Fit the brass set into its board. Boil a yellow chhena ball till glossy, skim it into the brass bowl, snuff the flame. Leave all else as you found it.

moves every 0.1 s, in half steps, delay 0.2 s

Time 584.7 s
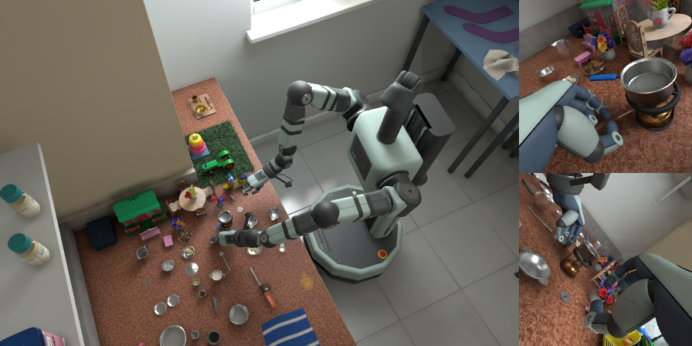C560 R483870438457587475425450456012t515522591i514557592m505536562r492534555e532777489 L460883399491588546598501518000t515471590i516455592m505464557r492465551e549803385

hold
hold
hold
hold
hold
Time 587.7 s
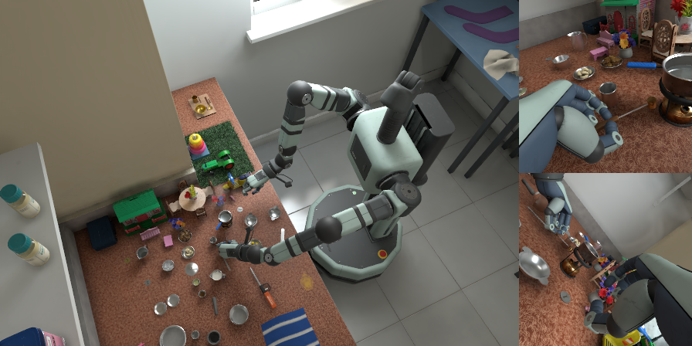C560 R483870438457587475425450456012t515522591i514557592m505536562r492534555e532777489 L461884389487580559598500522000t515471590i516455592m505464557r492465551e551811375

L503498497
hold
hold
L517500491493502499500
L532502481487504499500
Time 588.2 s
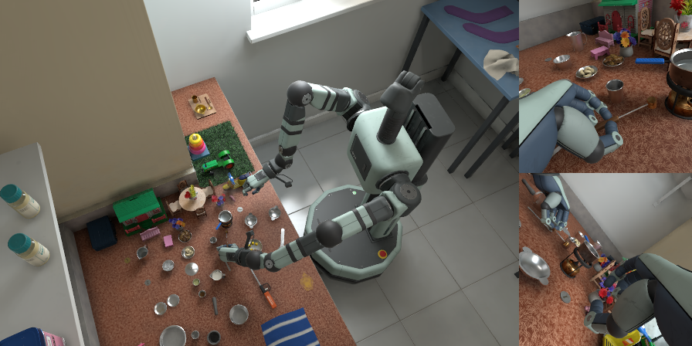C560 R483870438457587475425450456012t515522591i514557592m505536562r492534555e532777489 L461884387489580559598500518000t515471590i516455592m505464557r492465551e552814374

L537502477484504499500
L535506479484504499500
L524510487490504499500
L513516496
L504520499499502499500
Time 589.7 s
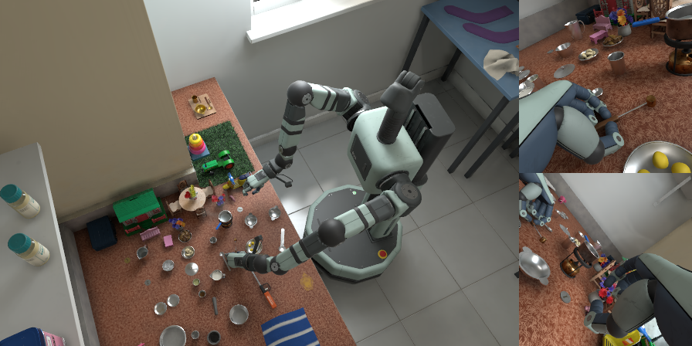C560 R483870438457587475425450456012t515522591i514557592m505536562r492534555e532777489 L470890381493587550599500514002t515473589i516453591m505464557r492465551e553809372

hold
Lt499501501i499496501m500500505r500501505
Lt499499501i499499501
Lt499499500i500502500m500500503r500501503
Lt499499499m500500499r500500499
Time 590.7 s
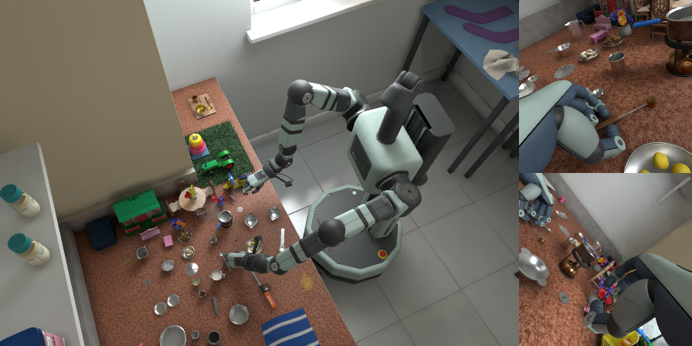C560 R483868438457587475425450456012t515522591i514557592m505536562r492534555e533775490 L469888381494587550599499514005t515474589i516451591m505464559r492466553e553807372

R506448542507510484500t499492501 L525434494t499507502i498490502r500500503
R506454557513514476500t499496500 L540432488t499509502i498490501
R507458564514516472500 L555432481t498511501i498489500
R506464565513516470500t500500499 L565432480499500501500t499509500i499491500
R505472555511514474500 L569434478
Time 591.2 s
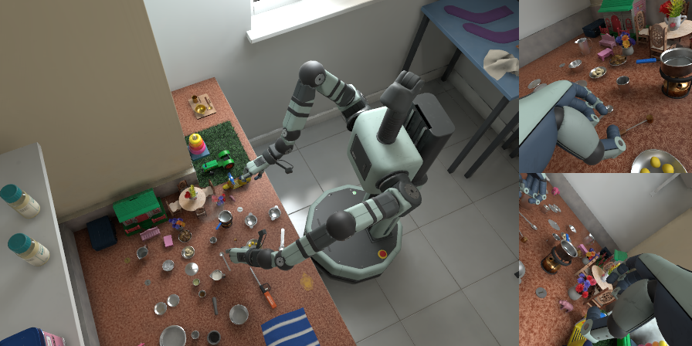C560 R484854448466592482417462459025t514513592i513565592m505536563r492534555e543762501 L474872380493586550599500514012t514478591i514443592m505464562r492466556e559791372

R504478541508510480500 L569438478499500499500
R503488523 L556450483
L541462487
R500500503 L521480493
hold
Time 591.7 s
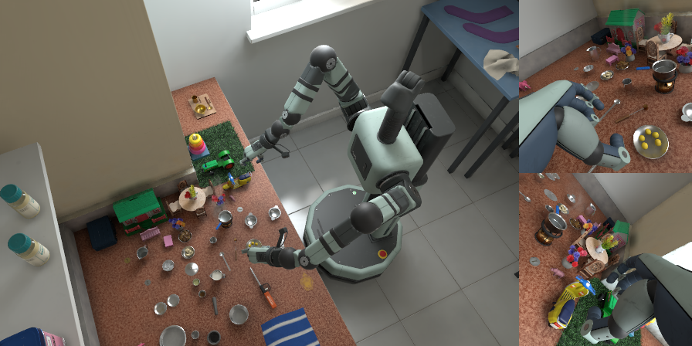C560 R486848460484598493408482466025t514513591i513565592m505536563r492534555e551756509 L492855374493587549599500514025t513487591i513434592m505464562r492466556e573773370

hold
hold
hold
hold
hold
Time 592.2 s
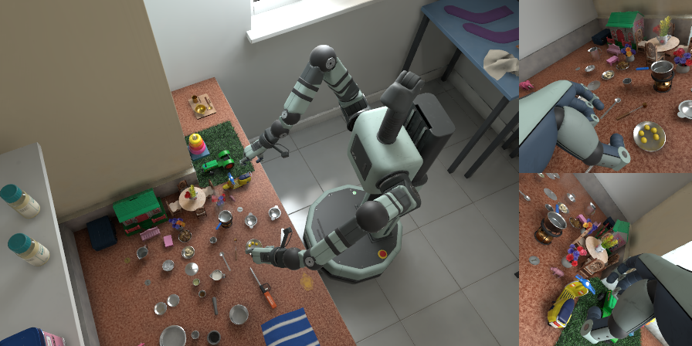C560 R486848461484598493408482465025t514513591i513565592m505536563r492534555e551756510 L494853373493587549599500514025t513487591i513434592m505464562r492466556e576771369

hold
hold
hold
hold
hold
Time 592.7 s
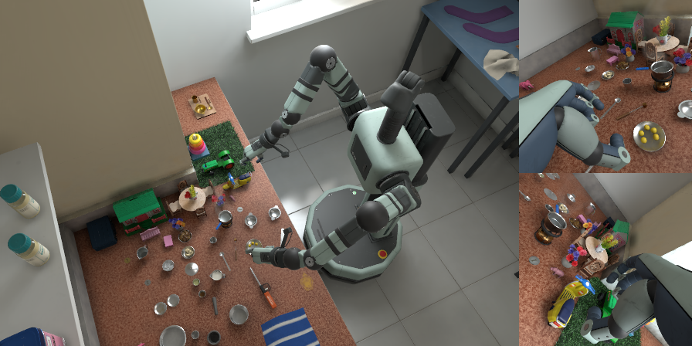C560 R486848461484598493408482465025t514513591i513565592m505536563r492534555e551756510 L494853373493587549599500514025t513487591i513434592m505464562r492466556e576771369

hold
hold
hold
hold
hold
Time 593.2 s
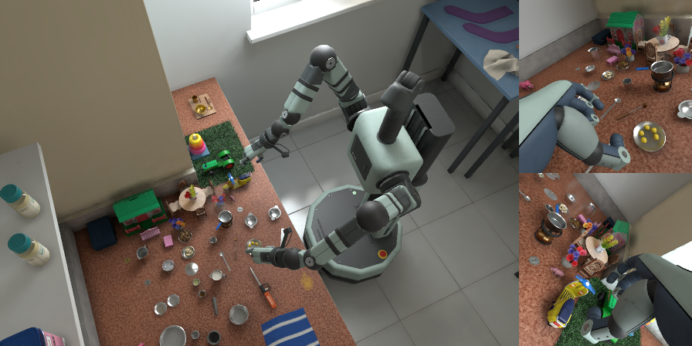C560 R486848461484598493408482465025t514513591i513565592m505536563r492534555e551756510 L494853373493587549599500514025t513487591i513434592m505464562r492466556e576771369

hold
hold
hold
hold
hold
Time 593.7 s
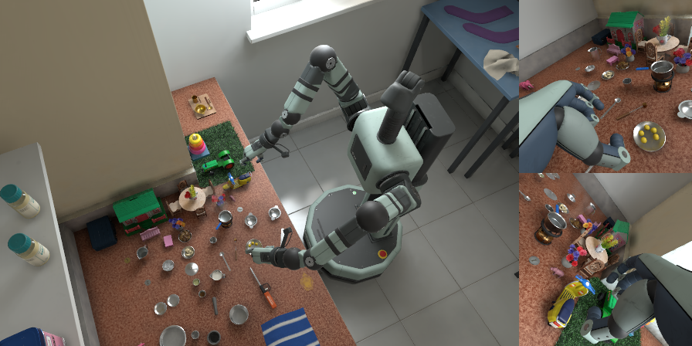C560 R486848461484598493408482465025t514513591i513565592m505536563r492534555e551756510 L494853373493587549599500514025t513487591i513434592m505464562r492466556e576771369

done
